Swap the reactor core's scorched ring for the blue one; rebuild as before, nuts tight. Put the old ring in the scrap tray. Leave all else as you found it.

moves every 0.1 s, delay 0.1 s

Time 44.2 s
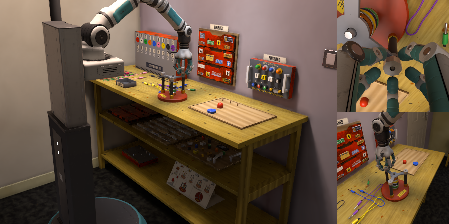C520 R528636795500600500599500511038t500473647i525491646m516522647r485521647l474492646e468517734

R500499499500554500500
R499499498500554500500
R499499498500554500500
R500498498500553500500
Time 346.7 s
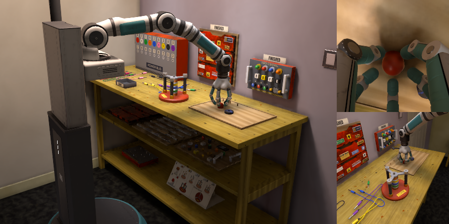C520 R580667740500600500514500401045t500469646i529491646m518524646r482524646l471491646e498551711

R499501499
hold
hold
Rt500503500i497501500m498498500r501498500l503501500
Rt500506500i496501500m497497500r502497500l504501500
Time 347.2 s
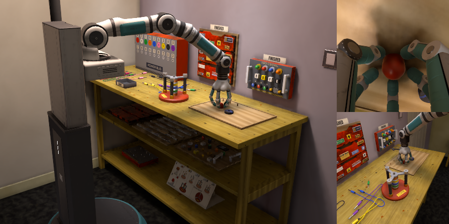C520 R580669740500600500514500401044t500469646i529491646m518524646r482524646l471491646e498552711

Rt500504500m497497500l505501500
Rt500504500i496501500m497496500r502497500l505501500
Rt500504500i496501500m497496500r502497500l505501500
Rt500504500i496501500r502497500l504501500
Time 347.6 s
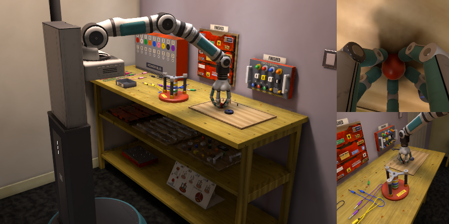C520 R580669740500600500514500401035t500475646i525492646m515520646r485521646l476492647e498552711

Ri496501500r502497500
R499500499t500505497i492503496m494492495r505493496l509503495
Rt500513493i481506489m487483488r512484489l520507488
Rt500517489i476508484m484478483r515480484l525509483
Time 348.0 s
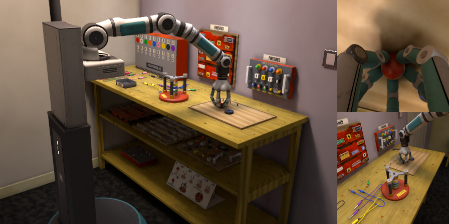C520 R580669740500600500514500401028t500478646i521493646m513518646r487518646l479493646e498552711

Rl525509484
Rt500517490m484479483r514480485l525509483
Ri479507487r514481486l525509484
R499501499i479507486m484478483r514480485
